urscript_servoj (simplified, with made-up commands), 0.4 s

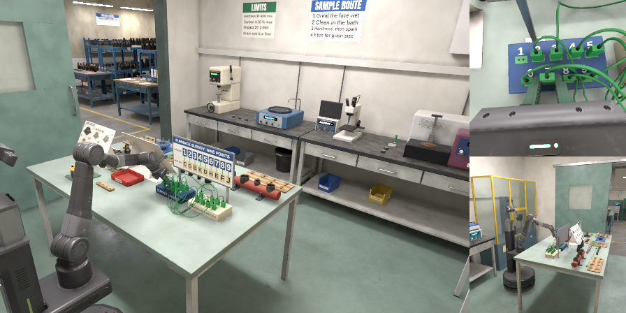R joints -17 30 75 -13 41 23, 694 93 109, 56 1 -83, 3 -100 1, 24. Torso joints 250. Base. Camera -378 -1280 948, 73 58 -36, 63 -77 4
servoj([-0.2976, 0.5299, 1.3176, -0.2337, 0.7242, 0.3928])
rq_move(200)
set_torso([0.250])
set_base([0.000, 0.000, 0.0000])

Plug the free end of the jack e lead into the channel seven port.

servoj([-0.2959, 0.5434, 1.3428, -0.2469, 0.6819, 0.4103])
rq_move(255)
